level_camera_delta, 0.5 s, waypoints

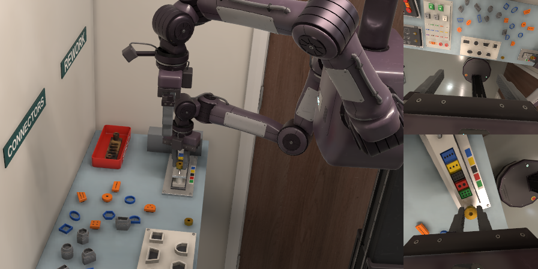R 7 1045 1584, 0 100 0, 94 0 -35, 24. L -27 617 1119, 0 100 0, 1 0 100, 110. Base. Camera 1138, 4 51 86, 100 -7 0

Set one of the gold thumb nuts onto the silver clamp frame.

R500509499500500500476 L500500500 B500500500
